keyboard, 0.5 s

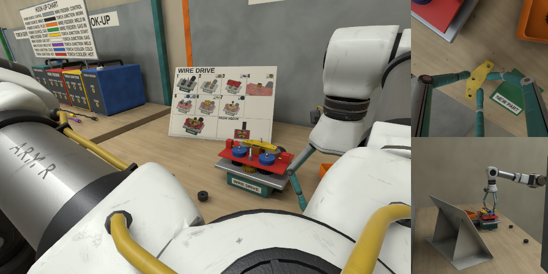R 214 329 329, 0 100 0, 87 0 -49, 35, tips 0 -27 200, 19 12 199, -19 12 199. Base. Camera 1205, -2 42 90, 100 5 0

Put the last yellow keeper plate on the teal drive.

> a43 r72 w66 q35 x16 index -4 2 -1 middle 6 2 -1
